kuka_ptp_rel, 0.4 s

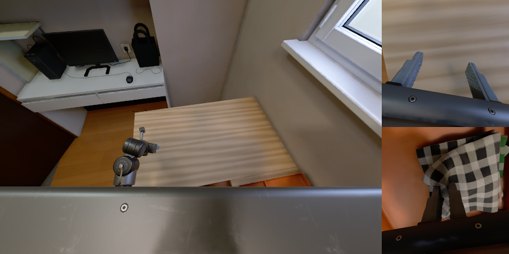R joints -1 -1 88 100 -56 -95 47, 119 -582 75, -9 -11 -99, -98 -19 11, 12. L joints -10 0 0 118 -18 -83 8, 419 234 146, 42 -3 -91, -17 -98 -5, 70. Torso joints 943. Base. Head 0 58. Camera 119 0 844, 53 0 -85, 0 -100 0

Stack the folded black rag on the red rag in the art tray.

R: PTP_REL {A1 -1.17, A2 -0.61, A3 -1.48, A4 3.08, A5 0.11, A6 -0.93, A7 1.19}
R: GRIP(9.4)
L: PTP_REL {A1 0.00, A2 -0.06, A3 0.08, A4 -0.01, A5 -0.03, A6 0.01, A7 -0.07}
